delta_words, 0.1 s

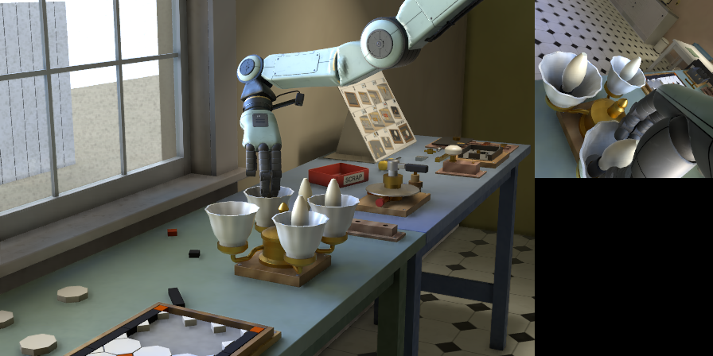R 1 422 1691, 0 100 0, 6 0 -100, 36, tips 19 29 149, 30 84 150, 8 83 150, -13 48 80. Base. Camera 1377, 0 23 97, 100 0 0

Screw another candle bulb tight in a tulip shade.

R right 0 tipaway 0 close 4t500503500i500497500m500497500r500500500 B500500500
